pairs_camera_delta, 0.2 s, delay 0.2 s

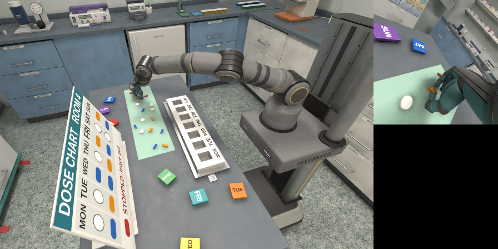R -229 -127 939, 2 74 67, -68 -48 56, 9, tips 15 23 90, 15 54 91, 5 36 62. Base. Camera 536, -2 -74 -67

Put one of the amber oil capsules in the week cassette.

position x=+1 y=+5 z=+5 rotation rx=+0.0 ry=+0.0 rz=+0.0 grip=-7 thumb thumb_x=+0 thumb_y=+4 thumb_z=+0 index index_x=+1 index_y=-6 index_z=+0 middle middle_x=+0 middle_y=+0 middle_z=+0 | base forward=+0 left=+0 turn_left=+0.0
